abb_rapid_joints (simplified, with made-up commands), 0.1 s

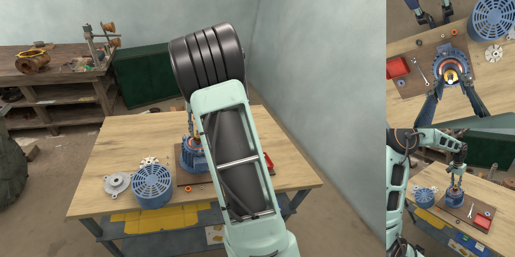R joints -23 36 -28 86 17 63 -8, 574 40 202, -1 -1 -100, 1 100 -1, 37. Torso joints 385. Base. Head -7 40. Camera 4 125 710, 76 -9 -65, -11 -99 0
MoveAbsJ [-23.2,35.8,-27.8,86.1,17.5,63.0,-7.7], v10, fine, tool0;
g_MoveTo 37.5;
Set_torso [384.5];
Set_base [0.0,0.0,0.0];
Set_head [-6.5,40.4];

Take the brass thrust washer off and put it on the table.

MoveAbsJ [-23.5,33.1,-28.4,83.4,15.9,68.2,-6.5], v300, fine, tool0;
g_MoveTo 1.1;
Set_head [-6.5,40.3];
